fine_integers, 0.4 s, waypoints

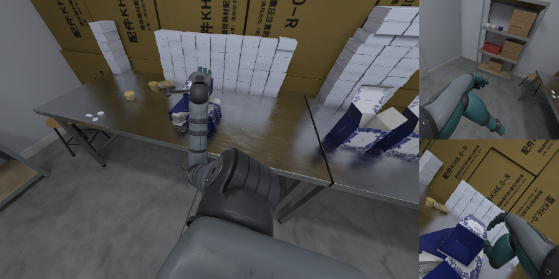R 301 -633 248, 21 -60 -77, 23 -74 64, 59, tips 19 35 113, 21 80 125, 4 139 114, -16 134 108, -35 118 92. L 451 57 310, 46 -60 -66, -81 -58 -3, 96, tips 15 12 123, 21 -106 124, 4 -106 125, -13 -107 122, -28 -104 102. Camera 77 -78 545, 20 -66 -72, -96 -29 0
30149,-63347,24809,24286,3761,1531,5940,1851,3531,11317,2136,8037,12498,368,13905,11385,-1576,13388,10805,-3508,11777,9181,45053,5732,30958,22856,-11990,10604,9600,1501,1196,12309,2112,-10563,12424,399,-10617,12530,-1256,-10691,12154,-2816,-10435,10223

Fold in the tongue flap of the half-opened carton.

27096,-59522,26342,23362,4693,1968,5956,1904,3502,11324,2145,8085,12501,372,13868,11425,-1554,13343,10822,-3440,11854,9138,45086,5690,30918,22849,-11987,10613,9600,1500,1195,12309,2112,-10563,12425,399,-10617,12531,-1257,-10691,12154,-2816,-10435,10223
